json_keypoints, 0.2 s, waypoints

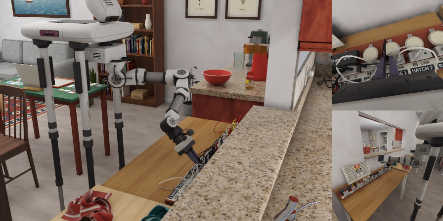R 810 -198 811, 69 -1 -73, -1 -100 -1, 11. Base. Camera 1321 -1523 1564, -43 84 -33, 89 45 -1
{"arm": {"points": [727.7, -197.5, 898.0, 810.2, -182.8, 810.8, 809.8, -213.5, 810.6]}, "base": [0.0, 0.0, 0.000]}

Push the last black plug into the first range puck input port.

{"arm": {"points": [729.2, -196.8, 890.7, 812.9, -187.2, 804.7, 812.6, -207.4, 804.5]}, "base": [-0.8, -0.2, 0.000]}
